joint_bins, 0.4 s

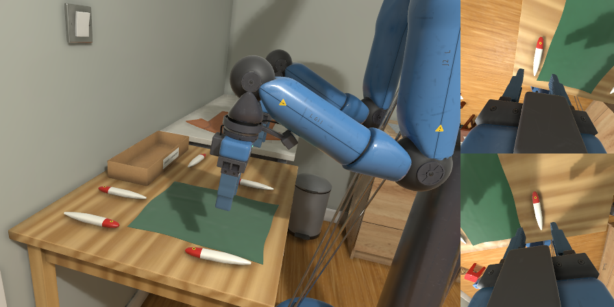R joints -23 -8 125 0 -111 21, 362 -95 925, 9 4 -100, 5 -100 -3, 54. L joints 13 -16 132 0 -111 -4, 329 274 925, 8 2 -100, 16 -99 -1, 54. Torso joints 736. Base. Camera 170 798 1220, 28 -89 -36, -94 -33 11

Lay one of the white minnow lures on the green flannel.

128 128 128 128 128 128 146 128 128 128 128 128 128 146 99 128 128 128
